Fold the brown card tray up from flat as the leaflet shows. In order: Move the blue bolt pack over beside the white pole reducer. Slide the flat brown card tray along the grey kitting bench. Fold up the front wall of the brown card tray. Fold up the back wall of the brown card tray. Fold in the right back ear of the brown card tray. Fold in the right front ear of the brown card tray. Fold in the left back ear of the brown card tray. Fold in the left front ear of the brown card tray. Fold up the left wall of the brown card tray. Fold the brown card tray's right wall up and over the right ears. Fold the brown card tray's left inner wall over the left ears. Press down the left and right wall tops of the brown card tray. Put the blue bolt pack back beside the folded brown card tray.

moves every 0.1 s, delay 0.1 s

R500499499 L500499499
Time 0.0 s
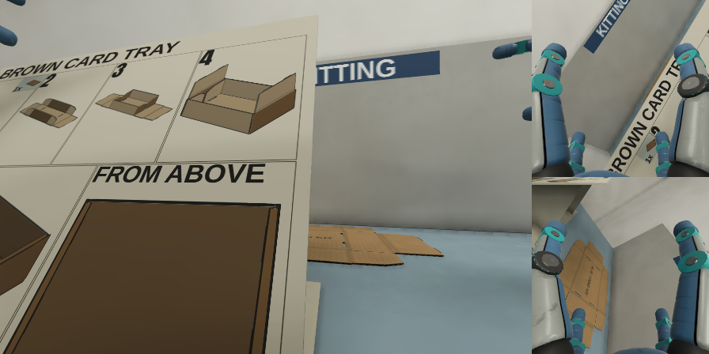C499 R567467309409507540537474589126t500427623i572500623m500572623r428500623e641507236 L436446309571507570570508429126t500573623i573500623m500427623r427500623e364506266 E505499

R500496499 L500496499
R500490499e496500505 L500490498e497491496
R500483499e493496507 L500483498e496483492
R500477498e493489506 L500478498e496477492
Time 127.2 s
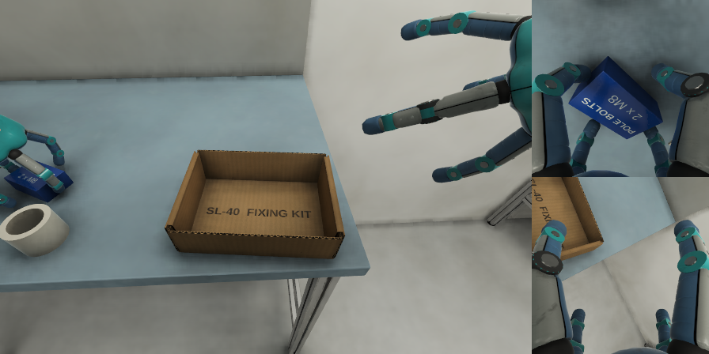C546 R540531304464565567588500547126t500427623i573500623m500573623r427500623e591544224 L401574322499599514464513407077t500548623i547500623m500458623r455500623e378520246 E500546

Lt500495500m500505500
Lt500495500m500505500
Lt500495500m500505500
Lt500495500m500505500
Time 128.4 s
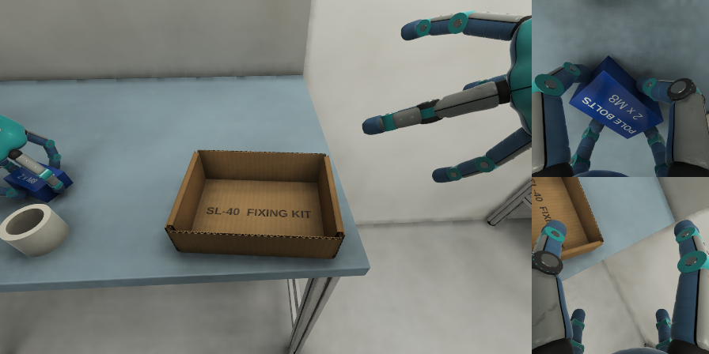C546 R540531304464565567588500547126t500427623i573500623m500573623r427500623e591544224 L401574322499599514464513407050t500530623i547500623m500467623r455500623e378520246 E500546

Lt500499500i498500500m500502500r502500500
Lt500494498i487500499m500512497r513500499
Lt500487495i477500497m500521493r523500496
Lt500483492i472500493m500525489r528500493
Li473500494m500524490
L501496500500501500500t500484493
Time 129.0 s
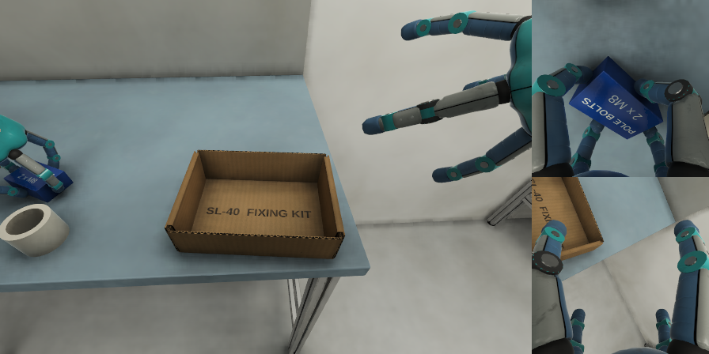C546 R540531304464565567588500547126t500427623i573500623m500573623r427500623e591544224 L401574322499599514464513407045t500528623i545500623m500470623r457500623e378520246 E500546

L506484503500505500500
L513472508500509500500
L525473516500511500500
L536481522500512500500
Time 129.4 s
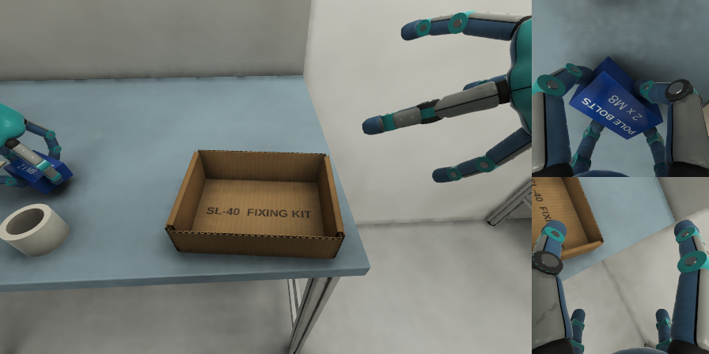C546 R540531304464565567588500547126t500427623i573500623m500573623r427500623e591544224 L404569324500599514458513410045t500527622i545500623m500470623r458500623e378518249 E500546

L542487524500512500500
L544491524500511500500
L545495523500510499500
L545497523500510499500
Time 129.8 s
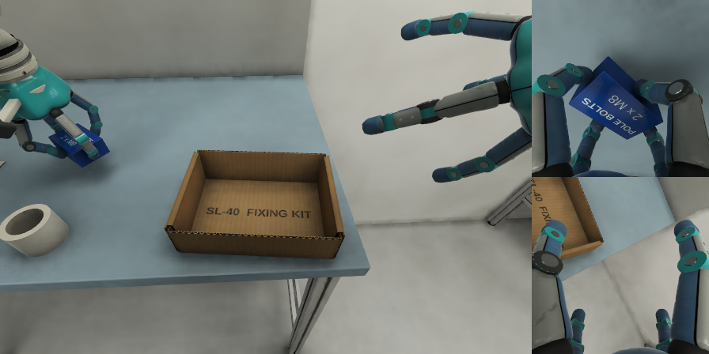C546 R540531304464565567588500547126t500427623i573500623m500573623r427500623e591544224 L422563334502599514442512419045t500527622i545500623m500470623r458500623e387517263 E500546

L545500522500510500500
L545503521501510500500
L545506521501511500500
L542510520500512500500
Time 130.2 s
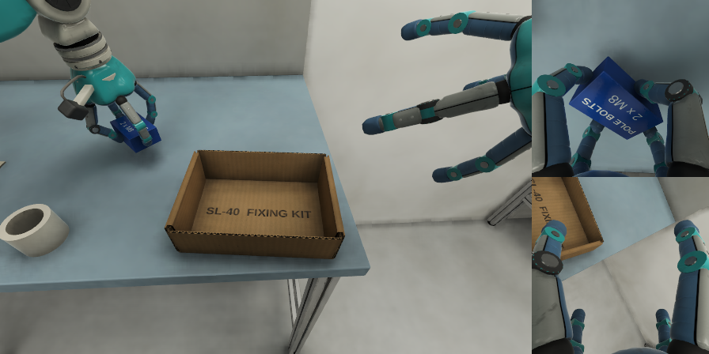C546 R540531304464565567588500547126t500427623i573500623m500573623r427500623e591544224 L442564344505599513431513429045t500527622i545500623m500470623r458500623e402515275 E500546

L531514515500512500500
L520517510501511500500
L509516505501507500500
L503511501
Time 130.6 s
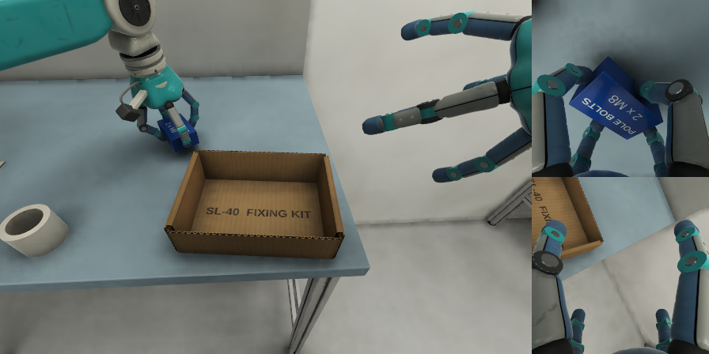C546 R540531304464565567588500547126t500427623i573500623m500573623r427500623e591544224 L457572352507599512418512444045t500527622i545500623m500470623r458500623e419512282 E500546

L501504499
hold
hold
hold
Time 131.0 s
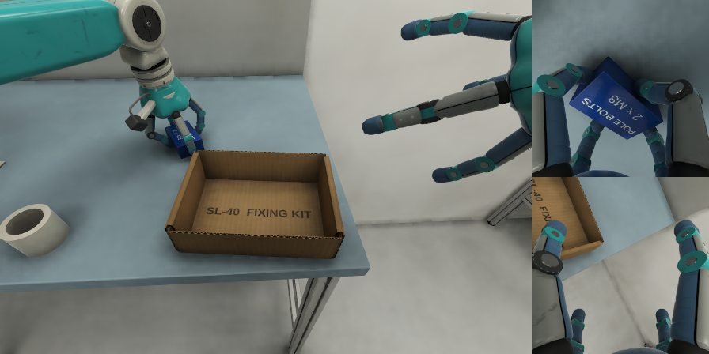C546 R540531304464565567588500547126t500427623i573500623m500573623r427500623e591544224 L457574352507599512418513444045t500527622i545500623m500470623r458500623e419512282 E500546

L500499500t500492497i486500498m500512496r514500498
Lt500499500i499500500m500501500r501500500
L500498499t500501500i501500500m500499500r499500500
Lt500503500i502500500m500498500r498500500
Lt500504500i503500500m500497500r497500500
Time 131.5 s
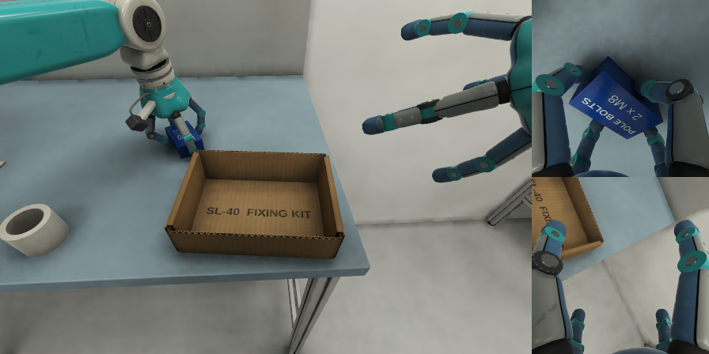C546 R540531304464565567588500547126t500427623i573500623m500573623r427500623e591544224 L457574352507599512418513444048t500529623i546500623m500468623r456500623e420512282 E500546

Lt500512500i507500500m500489500r493500500
Lt500520500i515500500m500481500r485500500
Lt500526500i521500500m500475500r479500500
Lt500524501i519500500m500475500r479500500
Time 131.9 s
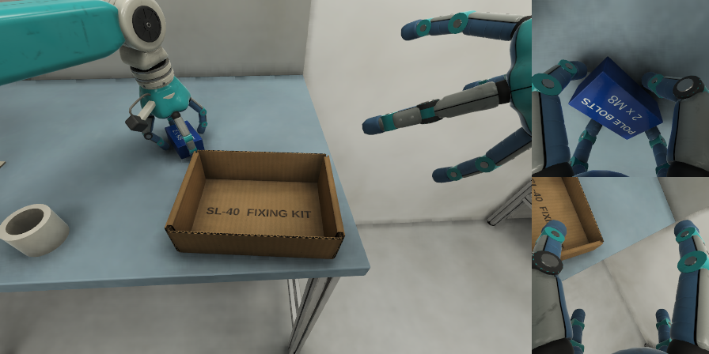C546 R540531304464565567588500547126t500427623i573500623m500573623r427500623e591544224 L457575352507599512418513444070t500541623i554500623m500458623r448500623e419512282 E500546

hold
Lt500509500r496500500
Lt500504499i498500500r503500500
Li496500500r505500500
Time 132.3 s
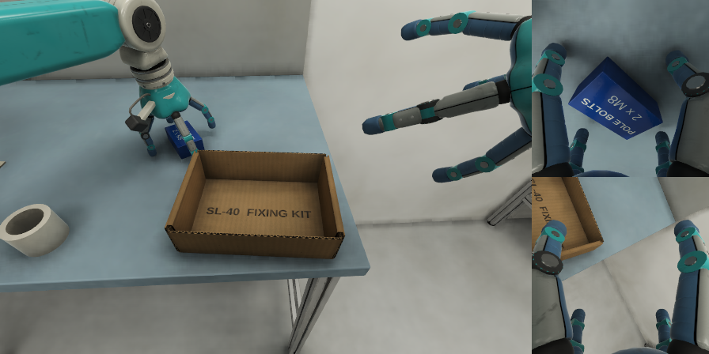C546 R540531304464565567588500547126t500427623i573500623m500573623r427500623e591544224 L457575352507599512418513444118t500566624i573500623m500434624r428500623e419512282 E500546

Li495500500
hold
hold
L500491499
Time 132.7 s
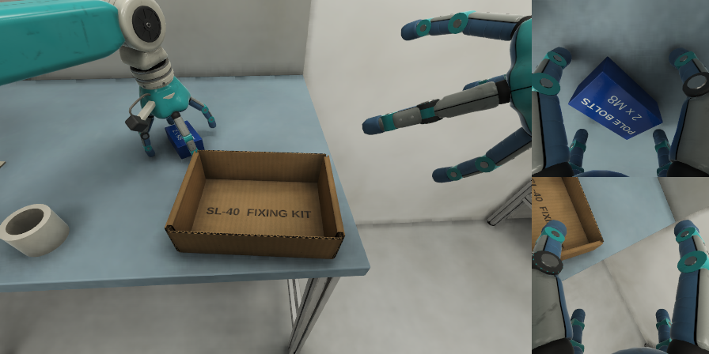C546 R540531304464565567588500547126t500427623i573500623m500573623r427500623e591544224 L457575352507599512418513444121t500568623i567500623m500433624r433500623e419512282 E500546

L500480498
L500471496502499498500
L498465493505497496500
L496465490508495494500
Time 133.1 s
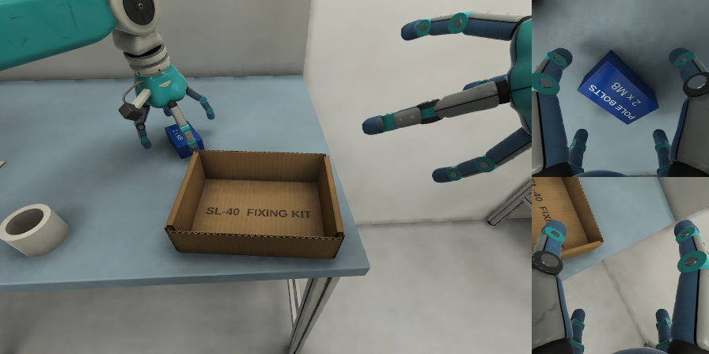C546 R540532304464565567588500547126t500427623i573500623m500573623r427500623e591544224 L457567351508599513418514444121t500568623i567500623m500433624r433500623e416512281 E500546

L495468488511493493500
L494471485513492492500
L493470482513492491500
L490469479513493491500
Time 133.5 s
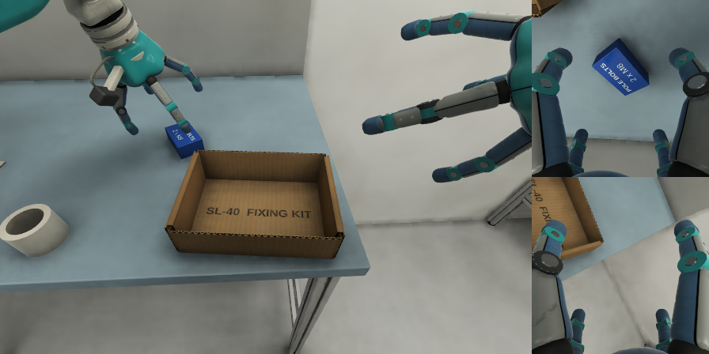C546 R540532304464565567588500547126t500427623i573500623m500573623r427500623e591544224 L455553347516594530427532440121t500568623i567500623m500433624r433500623e403516274 E500546

L488469476514493491500
L486471473514492491500
L484472470514493491500
L483474468514493491500
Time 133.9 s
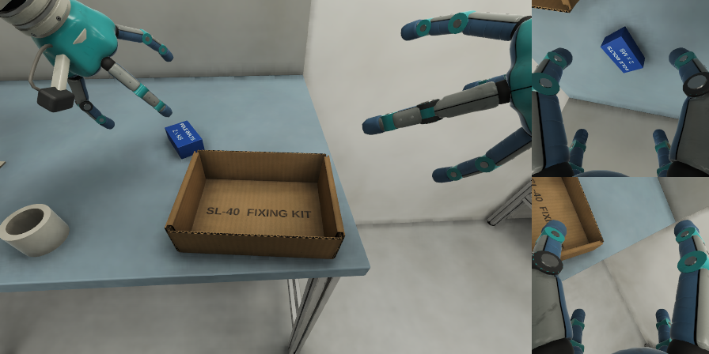C546 R540531304464565567588500547126t500427623i573500623m500573623r427500623e591544224 L449539335524581554441556442121t500568623i567500623m500433624r433500623e388523255 E500546

L481475465514493491500
L484481471511495493500
L492490486
hold
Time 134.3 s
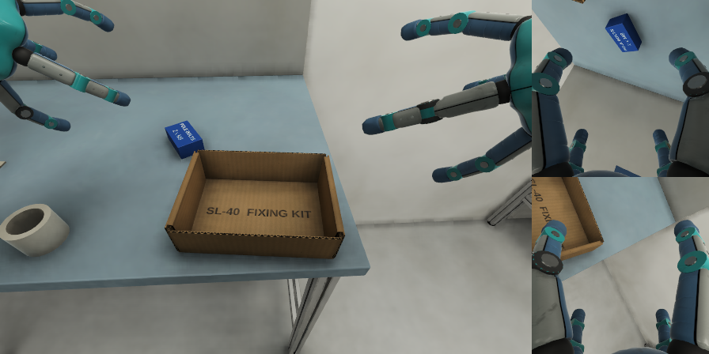C546 R540531304464565567588500547126t500427623i573500623m500573623r427500623e591544224 L442530323527568568453571448121t500568623i567500623m500433624r433500623e381526241 E500546

L501499502500500500500
hold
hold
hold
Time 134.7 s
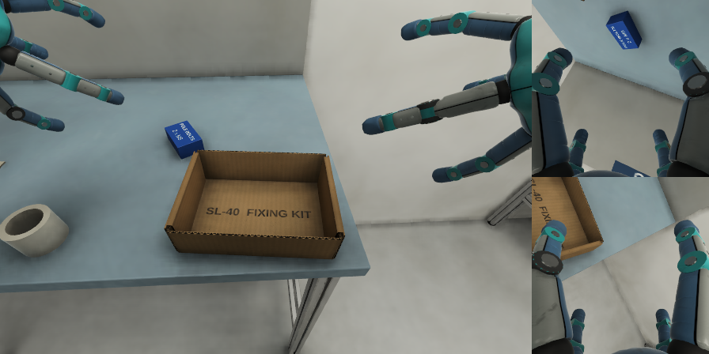C546 R540531304464565567588500547126t500427623i573500623m500573623r427500623e591544224 L442530323527567569453572449121t500568623i567500623m500433624r433500623e381526240 E500546

hold
hold
L500498499
hold
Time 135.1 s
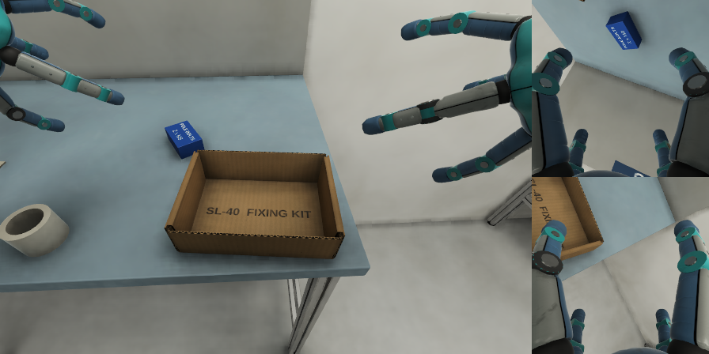C546 R540531304464565567588500547126t500427623i573500623m500573623r427500623e591544224 L442530323527567569453572449121t500568623i567500623m500433624r433500623e381526240 E500546

hold
hold
hold
hold
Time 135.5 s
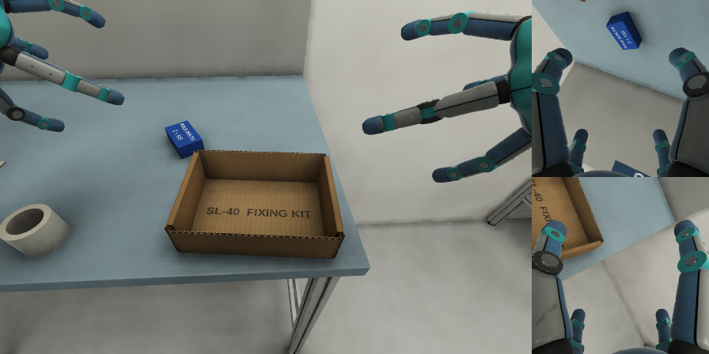C546 R540531304464565567588500547126t500427623i573500623m500573623r427500623e591544224 L442530323527567569453572449121t500568623i567500623m500433624r433500623e381526240 E500546

hold
hold
hold
hold
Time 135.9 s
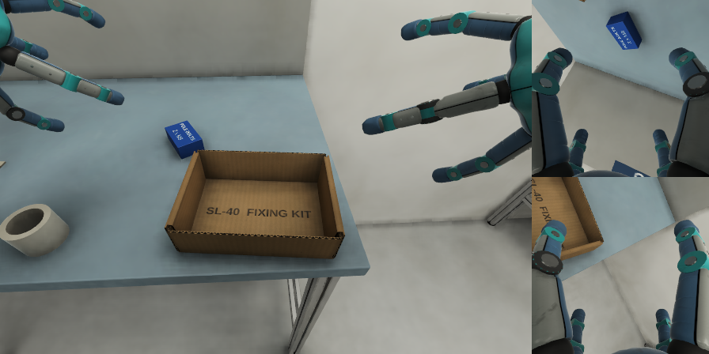C546 R540531304464565567588500547126t500427623i573500623m500573623r427500623e591544224 L442530323527567569453572449121t500568623i567500623m500433624r433500623e381526240 E500546

hold
hold
hold
hold
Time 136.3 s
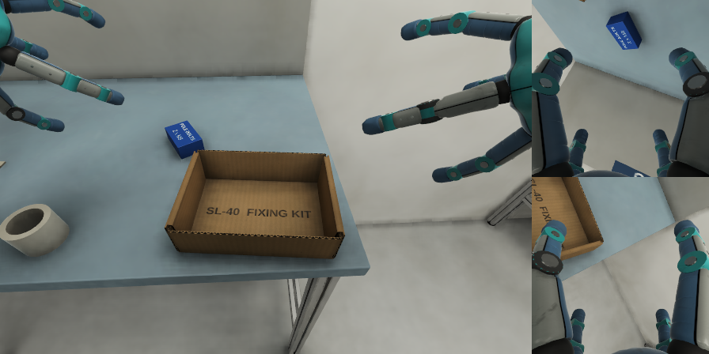C546 R540531304464565567588500547126t500427623i573500623m500573623r427500623e591544224 L442530323527567569453572449121t500568623i567500623m500433624r433500623e381526240 E500546

done
